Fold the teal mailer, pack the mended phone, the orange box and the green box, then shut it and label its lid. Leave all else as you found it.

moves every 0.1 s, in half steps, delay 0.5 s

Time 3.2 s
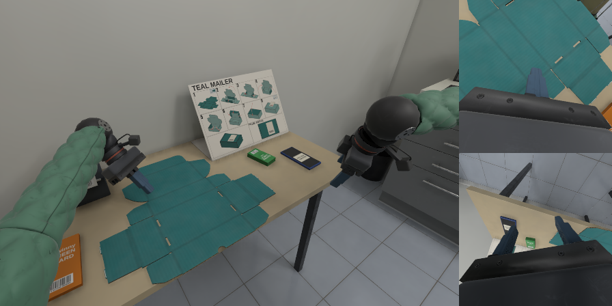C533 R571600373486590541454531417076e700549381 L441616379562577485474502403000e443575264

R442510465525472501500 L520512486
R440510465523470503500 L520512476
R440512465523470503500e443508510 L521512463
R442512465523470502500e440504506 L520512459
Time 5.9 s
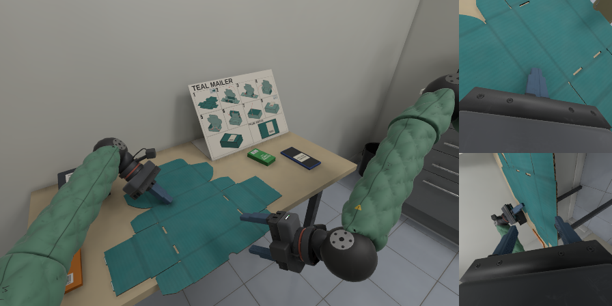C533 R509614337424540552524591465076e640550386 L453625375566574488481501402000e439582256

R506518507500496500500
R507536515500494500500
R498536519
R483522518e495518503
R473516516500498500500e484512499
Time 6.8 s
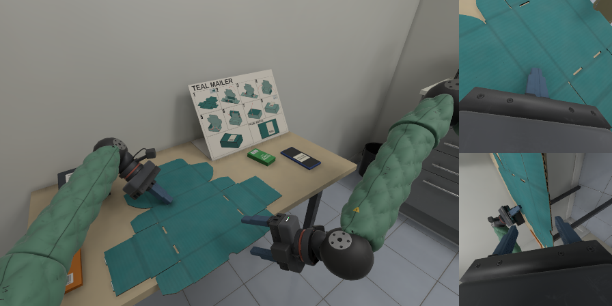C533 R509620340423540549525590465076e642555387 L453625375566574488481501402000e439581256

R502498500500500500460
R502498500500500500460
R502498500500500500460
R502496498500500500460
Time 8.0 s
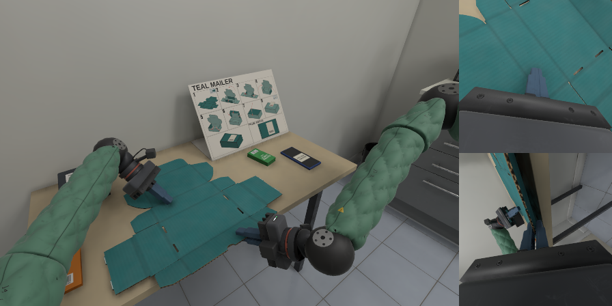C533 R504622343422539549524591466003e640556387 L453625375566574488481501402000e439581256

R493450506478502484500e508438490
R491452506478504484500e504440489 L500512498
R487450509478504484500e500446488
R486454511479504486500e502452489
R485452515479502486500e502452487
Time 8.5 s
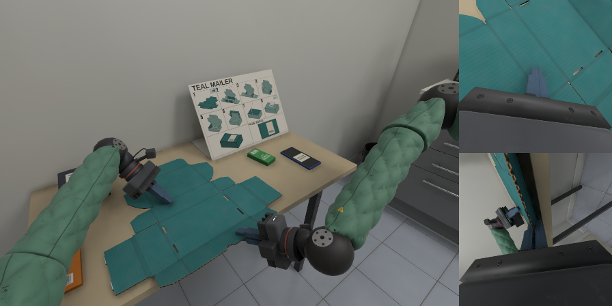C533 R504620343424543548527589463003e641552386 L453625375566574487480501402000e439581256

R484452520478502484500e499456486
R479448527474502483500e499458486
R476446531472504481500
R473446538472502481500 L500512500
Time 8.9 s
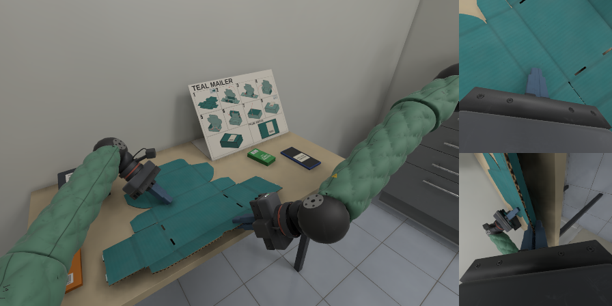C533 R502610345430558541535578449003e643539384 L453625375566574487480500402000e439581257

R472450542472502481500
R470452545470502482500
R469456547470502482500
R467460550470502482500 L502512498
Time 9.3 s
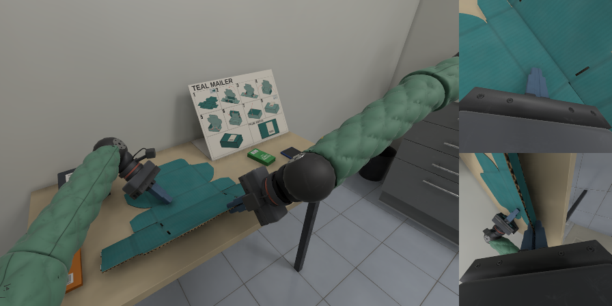C533 R498600349438572530544564437003e644529380 L453625375566574487480500402000e439581257

R467466550470502482500e447528501
R466472554470502482500e438532498
R464476554472502481500e432540497
R464484556472502483500e424542495
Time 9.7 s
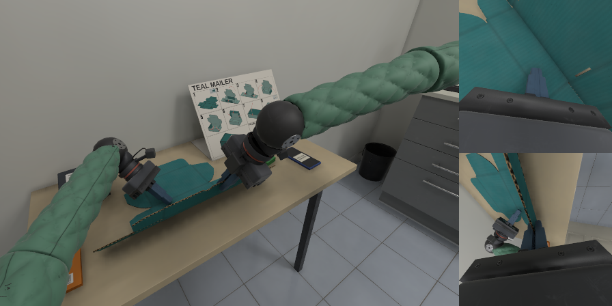C533 R492590357450586513551542425003e640528380 L453625375566574487480500402000e439581257

R465488558472502483500e416544490
R463492559472504483500e405542483
R468494551474504485500
R491496518486504493500
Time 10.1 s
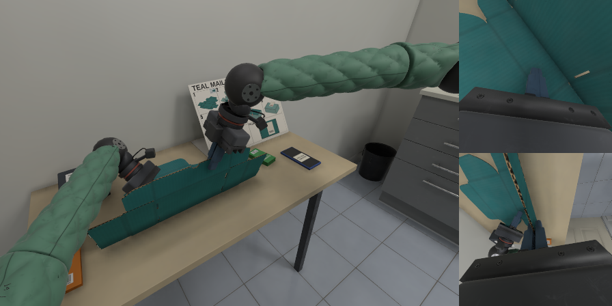C533 R485584368464593493556516419003e629533379 L453625375567573487480500402000e439581257

R517498484
R531500463505506505500
R532500457e528494509
R530504455502504502500
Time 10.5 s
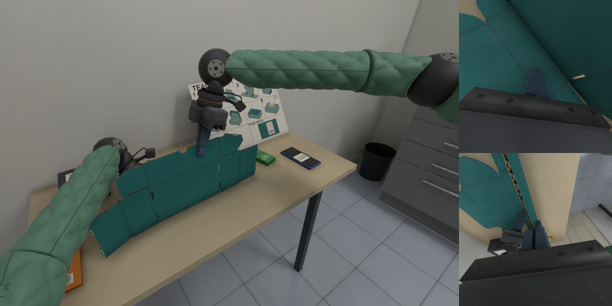C533 R477583379479594473557489419003e612539376 L452625375566574487480500402000e439581257

R526508458 L499508496
R527512462502502500500 L484480499
R526514466 L466448503
R526516468500500500500 L460422504500498502500
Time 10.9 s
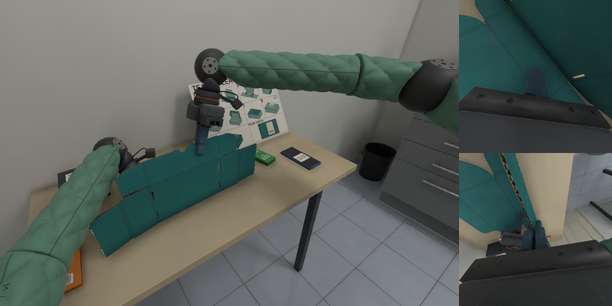C533 R480583376478593471556488418003e619538378 L453625375566574487480501402000e439581257

R524518469502500500500e507510505 L462422504500494500540e519468531
R523520471e505508503 L467438500497482495540
R521522473502500500500 L471460498494470491540
R521526473 L473476495493458487540
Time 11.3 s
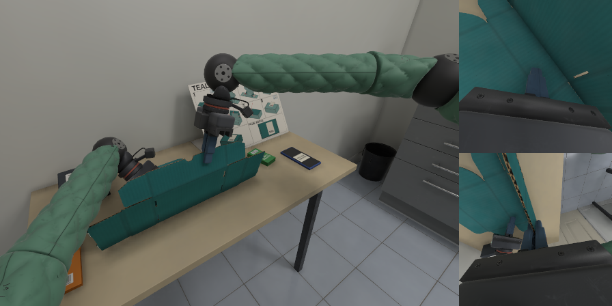C533 R485585368476593473556490418003e625538380 L450623375566574487481500402000e439579258

R521532473502500500500 L476484495493452483525
R523542471502500500500 L476486493493448483500
R524550469502500502500e506522507 L478486494491448484500e481518455
R525558471504500501500 L478486494491448484500e480516451
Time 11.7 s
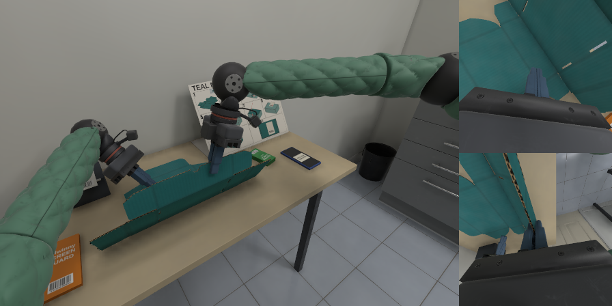C533 R489589361475594475556492417003e630537381 L442609376569572492489499401021e439574257

R523560473504500501500 L478484494493448483500e479516449
R518564478502500502500 L478486494493448483500e481516447
R513562483502500502500 L476486495493448483500e482514451
R508550490502500502500 L478486494493450483500e485514448
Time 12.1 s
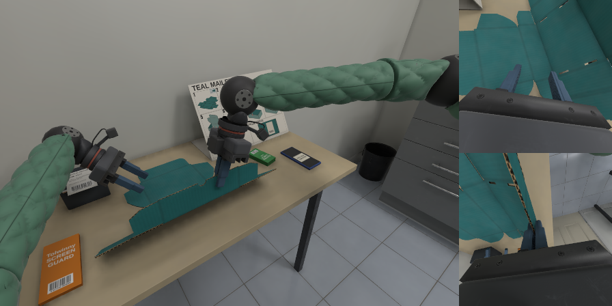C533 R493596356474594476556495417003e634539382 L436606375576564513524492403056e433577244

R507538494 L478486494493448483500e485508448
R505518497 L478486494493448483500
L478488494493450483500
L478486494493450483500
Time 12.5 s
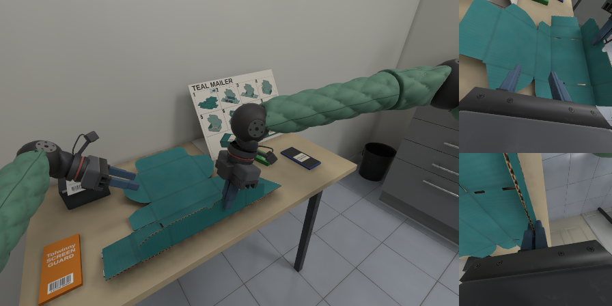C533 R497610350472594480556499417003e636543383 L431603374573557538556481419056e427578229

L478484494493448483500
L478484494491448484500e494480462
L480486494491452486500e498474472
Re488512500 L489490496496470491500e498484490
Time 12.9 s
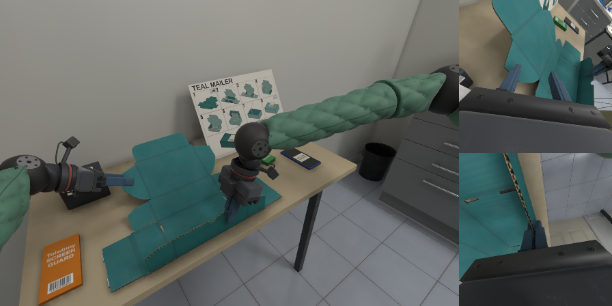C533 R497617349471594481556500417003e636545384 L426601373561551560579468447056e424578215

hold
hold
hold
hold
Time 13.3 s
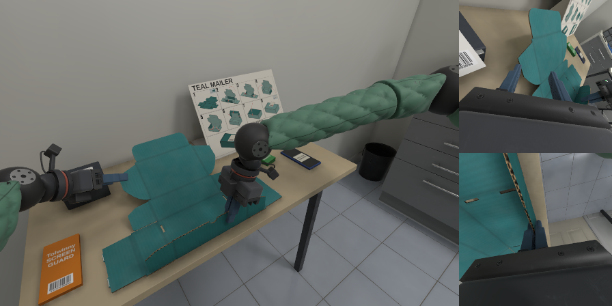C533 R497616350471594481556500417003e636545384 L421599372541549577588455481056e422573204

hold
hold
hold
L506494499
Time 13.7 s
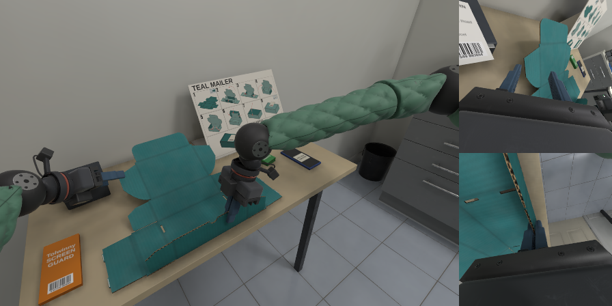C533 R497617350471594481556500417003e636545384 L419599372536549580588453489056e422571203

L506492499
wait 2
L504500501498500500500
L509510516496500499500
L515522536495500497500
L517532545493500495500
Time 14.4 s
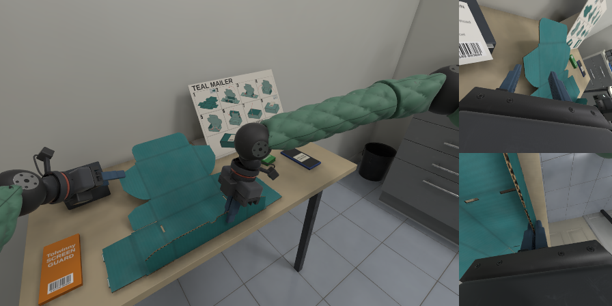C533 R497617350471594481556500417003e636545384 L420598372536549580588453489056e422571202

L517528543495500495500
L522510530503506495500
L527490511511514496500
L533470491524522495500
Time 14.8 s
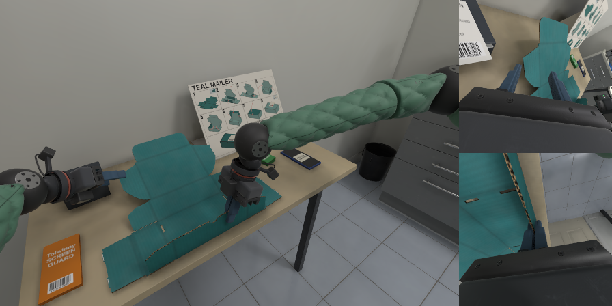C533 R497616350471594481556500417003e636545384 L421600374536550579587452490056e422572207

L539450480531530494500
R502498498500498500500 L542448473535534493500
L544450475535538493500e512584520
L548458474533540493500e518596537
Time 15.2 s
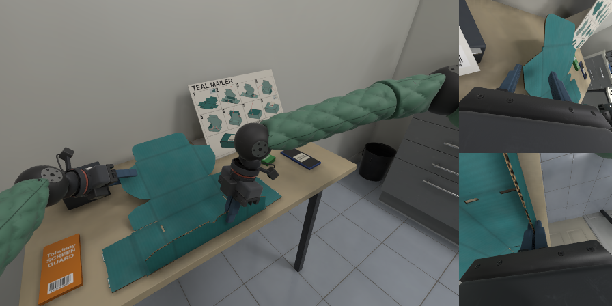C533 R497617350471594481556500417003e636545384 L424605382539550577585449489057e423574214

L550466474531540494473e524598546
L552472467535536501500e526596538
L555476460539530510500e526592527
L554480456540522516500e523580514
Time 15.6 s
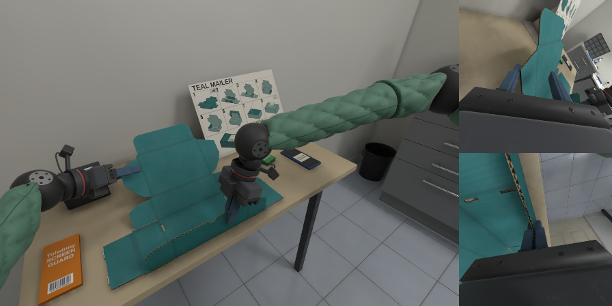C533 R498617349471594481555500416003e636544384 L432596378559530575577451459057e424589213

L553484459538518519500e517560505
L546488464532512518500e510536498
L535492472526508515470
L521494483
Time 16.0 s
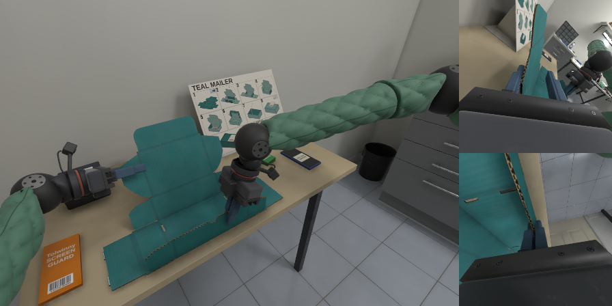C533 R497617350471594481555500417003e636545384 L441590372577513562562465430030e428607216

L509496494505502503500
hold
hold
hold
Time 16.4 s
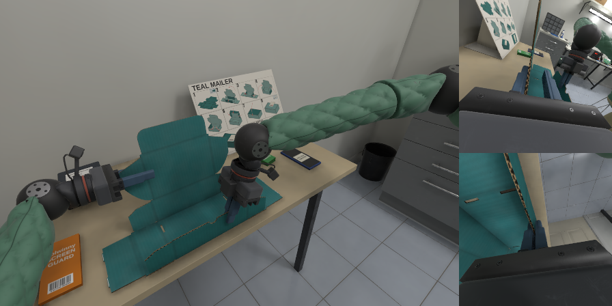C533 R497617349471594481556500417003e636545384 L451587364582509556557492418030e430615213

hold
hold
R502496500500500500513 L504500499
R504492499 L504502499
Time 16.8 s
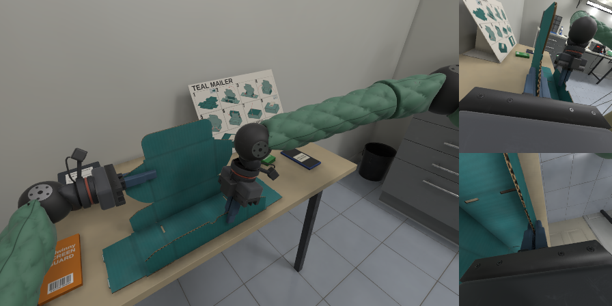C533 R497617349472594481556500417003e636545384 L452587363583509555556497417003e430615212

R510472500
R518450500500502500500
R527446501494510501500
R531454502488520500500
R535474501480532502500e540504506
R538488498474544503500
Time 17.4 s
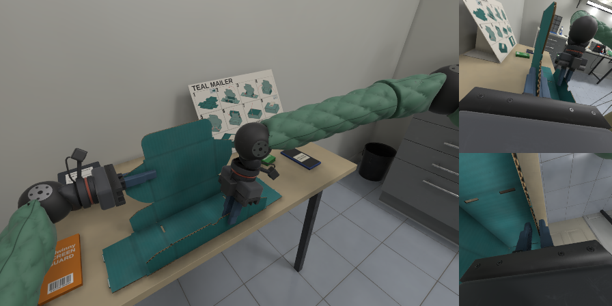C533 R498616349472594481556500417016e636545384 L452587363583509556556497417003e430615212

R543498499470550502500
R542500498468552502500
R540500498468552502500e560518506
R540498498468554504500e564514503
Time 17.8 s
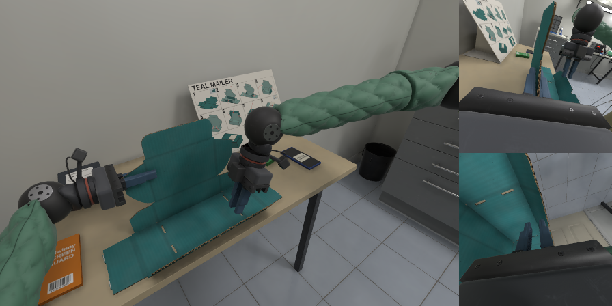C533 R504606350468592477544493410016e645541384 L452587363583509555556497417003e430615212

R541496500468552504500e564514501
R543500499468552502500e563510499
R543500499468552502500e560504496
R542498498468554502500e558498492
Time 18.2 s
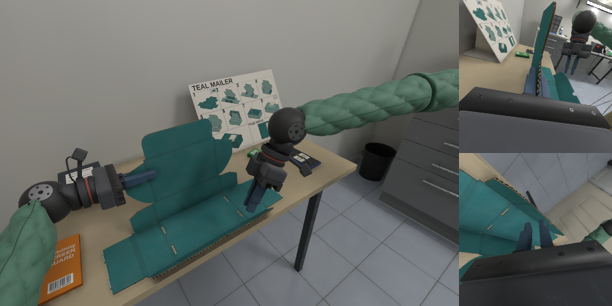C533 R512607349457585472508472404016e660544386 L452587363583509555556497417003e430615212

R540498498468554504500e555494491
R542500498468554504500e555490489
R543498499468552502500e548482486
R541498500470548502500
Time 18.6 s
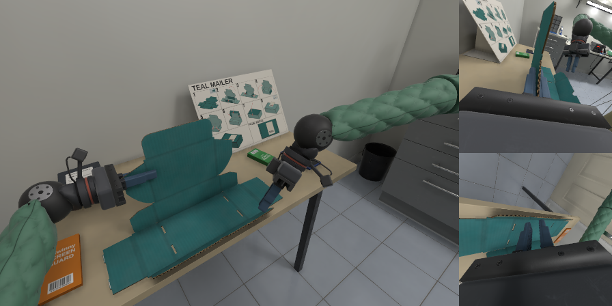C533 R521607349443578472473451417016e675543385 L452587363583509555556497417003e430615212

R524498499480532502500
R510500498
hold
hold
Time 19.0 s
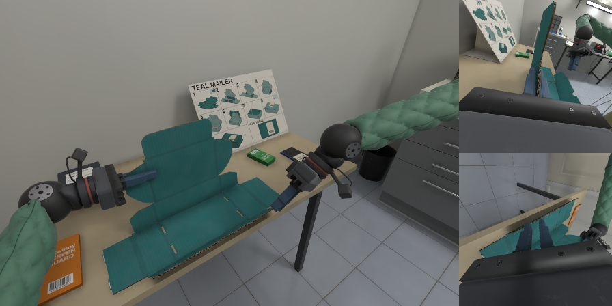C533 R529607349432570479447434447016e688539382 L452587363583509555556497417003e430616212

hold
R498520500500500500484
R493542504
R489554508e468526515
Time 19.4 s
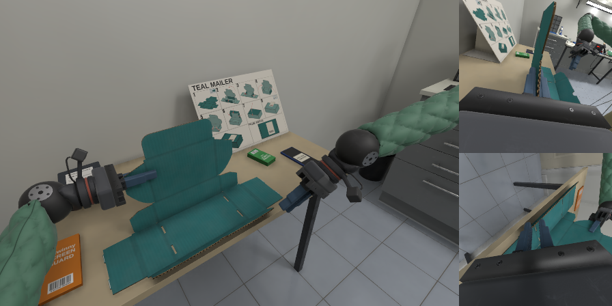C533 R532607349429568483442429461016e691537380 L452587363583509555556497417003e430616212

R488550511e466524513
R482540522e468526513
R477530535
R472508544
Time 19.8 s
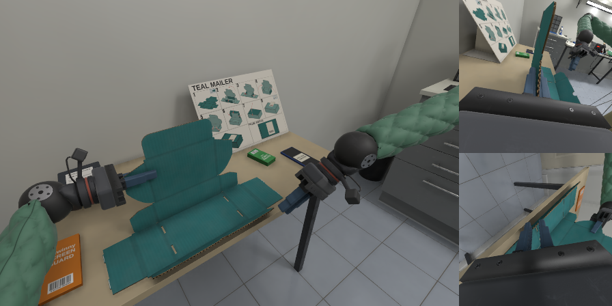C533 R531612350429568483441429461000e690539381 L452587363583509555556497417003e430616212

R472492544
R470480541e471514508
R467476537
R461476530
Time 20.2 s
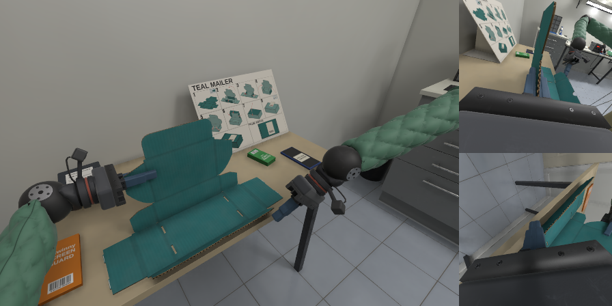C533 R527621355429568483441429461000e684543384 L452587363583509555556497417003e430616212

R458480523
R455480507
R453480491e442492504
R464484473
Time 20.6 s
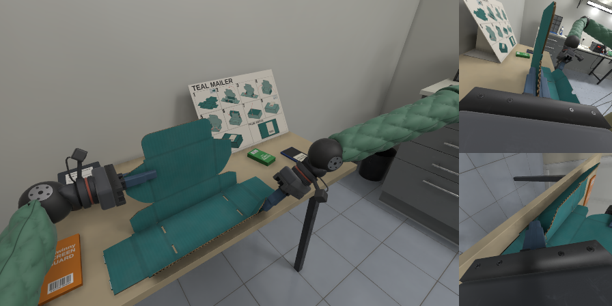C533 R520618364429568483441429461000e680545385 L452587363582509556557497418003e430616212

R473486458
R482494451
R485502448
R490514449
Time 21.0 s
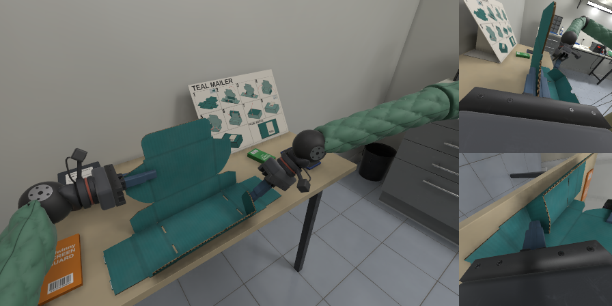C533 R510615366429568483441429461000e671544386 L452587363583509556556497417003e430616212

R493518455e461492498
R496522462
R498520472
R501512484
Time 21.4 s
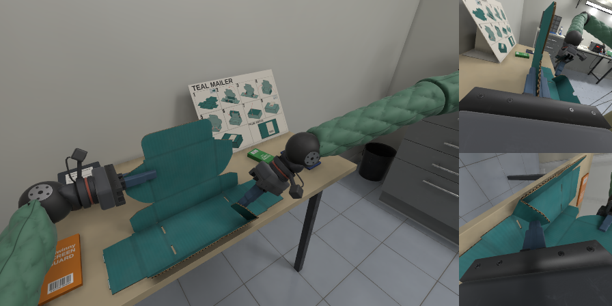C533 R505614357429568483441429461000e664538385 L452587363583509555555497417003e430616213

hold
hold
R502500498
hold
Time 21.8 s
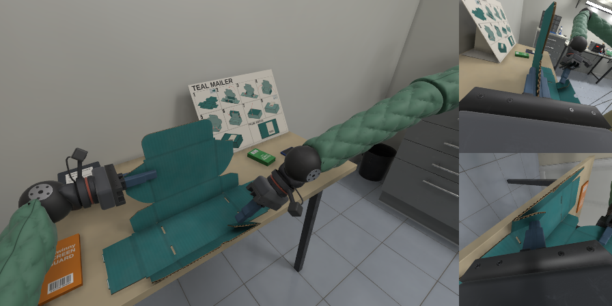C533 R504619349429568483441429461000e658535384 L452587363583509555555497417003e430616213

hold
hold
R499498504
R490492533
